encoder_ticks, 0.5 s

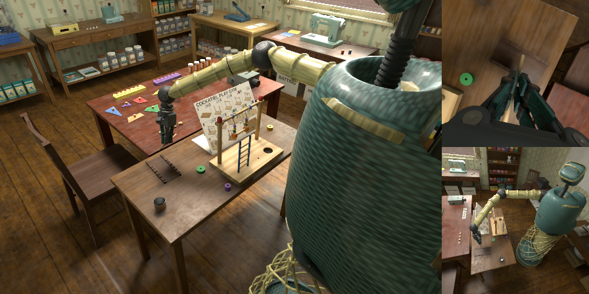R joints 91 13 59 61 123 61 -60, 892 27 152, -12 23 -97, 99 13 -9, 6. Torso joints 803. Base. Camera -87 604 977, 56 -55 -62, -70 -72 0
3080,2192,2722,2744,3446,2737,1366,6,803,0,0,2048

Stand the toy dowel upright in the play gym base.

3207,2241,2671,2948,3402,2850,1329,0,804,0,0,2048
